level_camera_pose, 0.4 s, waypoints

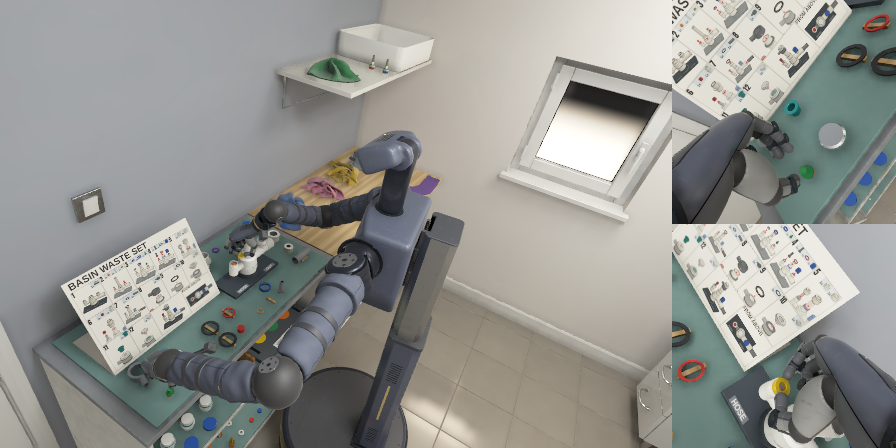R -193 948 1100, -1 100 0, -100 -1 4, 10, tips 17 29 106, 18 62 108, 6 44 64, -10 41 58, -21 41 53. L -306 1045 676, 0 100 0, 61 0 -79, 27, tips 15 -26 124, 24 -67 125, 6 -68 125, -10 -40 66, -22 -39 59. Base. Camera 1131, 8 57 82, 99 -14 0
R452737525499600500400499504010t500500500i500500500m500500500r500500500l500500500 L423761419500600500561500421027t500500500i500500500m500500500r500500500l500500500 B500500500

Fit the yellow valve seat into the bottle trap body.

R461730551500600500400500504005t499502499i501495498m500500501r500499501l501500500 L423761419500600500561500421026m500501500r500500499l501500500
